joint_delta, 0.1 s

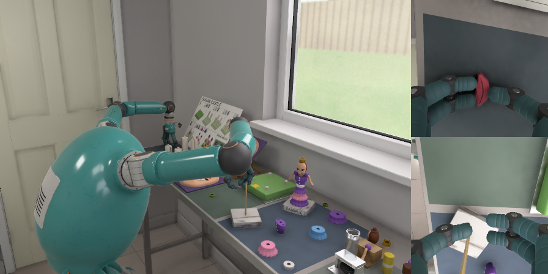R joints 120 90 -78 121 108 -90 52, 427 -267 96, 0 -1 -100, 99 10 0, 16, tips 0 -17 130, 12 16 131, -12 16 131. L joints 86 93 -65 73 -80 85 -81, 517 544 4, -1 0 -100, 12 -99 0, 13, tips 0 18 129, 12 -11 131, -12 -11 131. Torso joints 387. Base. Camera -289 -1266 675, 48 83 -30, 86 -50 -1

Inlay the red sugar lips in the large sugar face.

R500499500500500500500501t500500500i500500500m500501500 L500499500499500500500487t500496499i500503499m500503499 B500500500
